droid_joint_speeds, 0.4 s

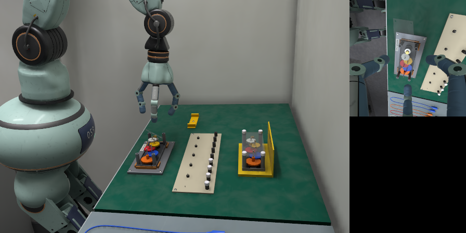R joints 12 17 129 -8 34 25, 316 -98 128, -14 -8 -99, 85 -51 -8, 79, tips 0 -48 147, 41 24 147, -42 24 147. Torso joints 291. Base. Camera 426 -980 475, -6 92 -38, 100 3 -8

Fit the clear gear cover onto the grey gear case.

[-0.28, 0.15, -0.17, -0.53, 0.31, -0.58, 0.44, 0.000, 0.000, 0.000, 0.000, 0.000, 0.000, 0.000, 0.000, 0.000, 0.000, 0.000, 0.000, 0.000]
